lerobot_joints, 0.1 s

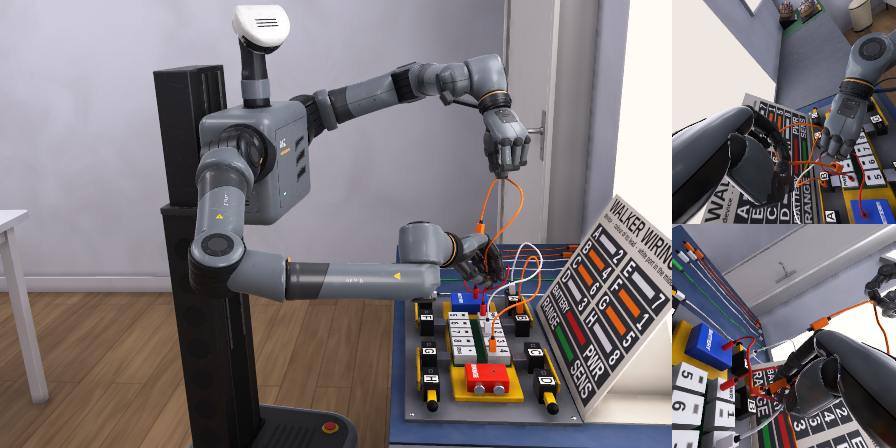R joints 15 65 -26 98 -57 35 89, 578 -189 140, 51 27 -81, 22 87 43, 0, tips 12 39 122, 24 57 127, 6 50 123, -13 48 121. L joints 100 40 -74 90 96 -58 15, 599 -109 322, 0 0 -100, -53 85 0, 0, tips 18 -38 108, 24 -50 109, 6 -45 64, -14 -43 56. Torso joints 558. Base. Camera 609 -1358 623, -26 92 -30, 97 26 -5
{"right_j1.pos": 15.0, "right_j2.pos": 65.2, "right_j3.pos": -26.0, "right_j4.pos": 97.9, "right_j5.pos": -56.8, "right_j6.pos": 34.6, "right_j7.pos": 89.1, "right_grip.pos": 0, "right_thumb_x.pos": 12.5, "right_thumb_y.pos": 39.5, "right_thumb_z.pos": 121.9, "right_index_x.pos": 24.4, "right_index_y.pos": 57.4, "right_index_z.pos": 126.5, "right_middle_x.pos": 5.6, "right_middle_y.pos": 50.1, "right_middle_z.pos": 123.5, "right_ring_x.pos": -12.6, "right_ring_y.pos": 47.9, "right_ring_z.pos": 121.3, "left_j1.pos": 99.7, "left_j2.pos": 39.8, "left_j3.pos": -73.7, "left_j4.pos": 89.6, "left_j5.pos": 96.0, "left_j6.pos": -57.6, "left_j7.pos": 15.3, "left_grip.pos": 0, "left_thumb_x.pos": 17.7, "left_thumb_y.pos": -37.9, "left_thumb_z.pos": 107.6, "left_index_x.pos": 24.2, "left_index_y.pos": -50.1, "left_index_z.pos": 109.0, "left_middle_x.pos": 5.6, "left_middle_y.pos": -44.7, "left_middle_z.pos": 63.6, "left_ring_x.pos": -13.5, "left_ring_y.pos": -42.6, "left_ring_z.pos": 56.3, "t1.pos": 558.3, "forward.pos": 0.0, "left.pos": 0.0, "turn_left.pos": 0.0}

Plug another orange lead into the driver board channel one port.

{"right_j1.pos": 12.9, "right_j2.pos": 61.3, "right_j3.pos": -27.1, "right_j4.pos": 95.2, "right_j5.pos": -57.0, "right_j6.pos": 33.6, "right_j7.pos": 84.0, "right_grip.pos": 0, "right_thumb_x.pos": 20.0, "right_thumb_y.pos": 67.5, "right_thumb_z.pos": 108.8, "right_index_x.pos": 22.4, "right_index_y.pos": 31.8, "right_index_z.pos": 115.3, "right_middle_x.pos": 5.6, "right_middle_y.pos": 43.3, "right_middle_z.pos": 120.0, "right_ring_x.pos": -12.8, "right_ring_y.pos": 48.2, "right_ring_z.pos": 121.3, "left_j1.pos": 96.4, "left_j2.pos": 39.9, "left_j3.pos": -75.6, "left_j4.pos": 92.1, "left_j5.pos": 92.1, "left_j6.pos": -54.2, "left_j7.pos": 16.9, "left_grip.pos": 0, "left_thumb_x.pos": 18.7, "left_thumb_y.pos": -48.2, "left_thumb_z.pos": 102.4, "left_index_x.pos": 23.2, "left_index_y.pos": -40.3, "left_index_z.pos": 102.0, "left_middle_x.pos": 5.6, "left_middle_y.pos": -44.0, "left_middle_z.pos": 64.1, "left_ring_x.pos": -13.4, "left_ring_y.pos": -42.4, "left_ring_z.pos": 56.5, "t1.pos": 558.3, "forward.pos": 0.0, "left.pos": 0.0, "turn_left.pos": 0.0}
